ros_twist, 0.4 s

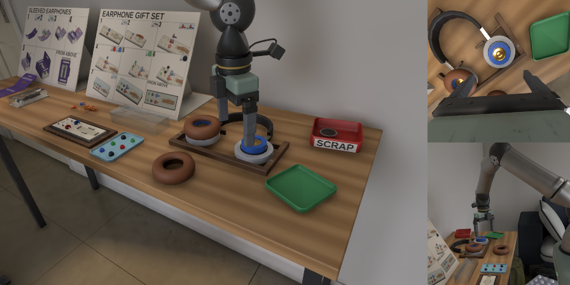R 490 -351 84, 1 0 -100, -58 -82 0, 110. Camera 29 -608 374, 70 48 -53, 53 -84 -6

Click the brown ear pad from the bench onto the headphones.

twist: {linear: {x: -0.170, y: 0.152, z: 0.000}, angular: {x: 0.00, y: 0.00, z: 0.38}}
gripper: {position: 0.110}
